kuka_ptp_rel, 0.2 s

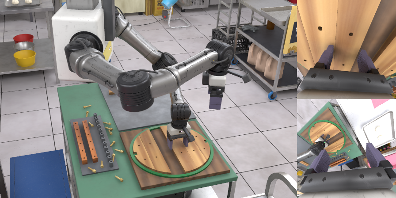R joints 97 55 -87 98 95 -98 44, 533 -320 1281, 0 0 -100, 0 -100 0, 94. L joints 50 4 -90 80 51 -81 11, 416 -80 890, 0 0 -100, -92 -38 0, 64. Torso joints 594. Base. Camera 413 -1538 1982, -8 86 -51, 99 10 1

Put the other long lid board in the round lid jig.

L: PTP_REL {A1 1.83, A2 1.46, A3 -0.46, A4 3.75, A5 1.60, A6 -1.38, A7 0.85}
